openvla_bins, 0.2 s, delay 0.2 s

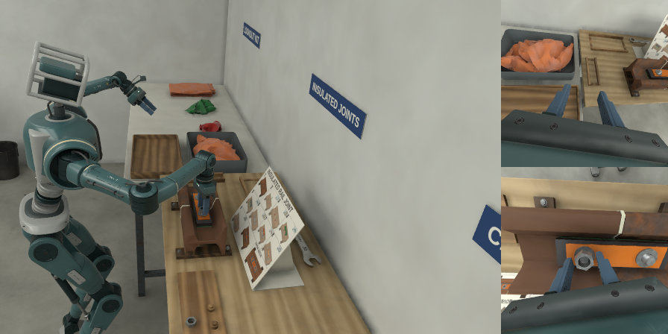R -184 158 1614, -9 89 45, -47 -44 77, 41. L -475 -274 2012, 68 66 32, -1 44 -90, 50. Base. Camera 1018, 9 -89 -45

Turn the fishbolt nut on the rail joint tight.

128 128 128 128 129 128 44 128 128 128 128 128 128 115 128 128 128
